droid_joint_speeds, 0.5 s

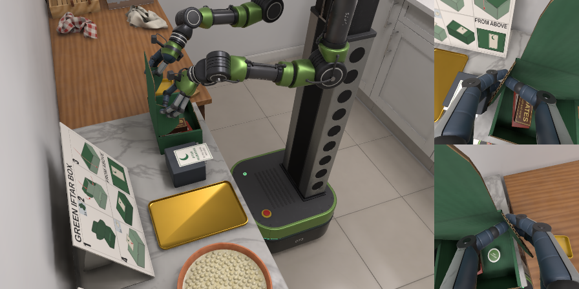R joints -11 -7 110 32 -54 85, 576 -115 1018, 70 -11 -71, -16 -99 1, 0, tips 0 -5 140, 12 5 145, -12 17 144. L joints -12 -6 109 31 -53 86, 578 101 1017, 70 11 -71, 14 -99 -1, 0, tips 0 5 140, 12 -5 145, -12 -15 144. Torso joints 775. Base. Camera 753 1055 1837, -24 -65 -72, -94 35 0

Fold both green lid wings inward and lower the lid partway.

[-0.25, 0.08, -0.06, -0.66, 0.13, 0.81, 1.00, 0.000, -0.004, 0.005, 0.000, -0.008, -0.008, 0.000, 0.002, 0.003, -0.24, 0.08, -0.06, -0.65, 0.12, 0.83, 1.00, 0.000, -0.002, 0.002, 0.000, 0.012, -0.010, 0.000, -0.006, 0.004, 0.000, 0.000, 0.000, 0.000]
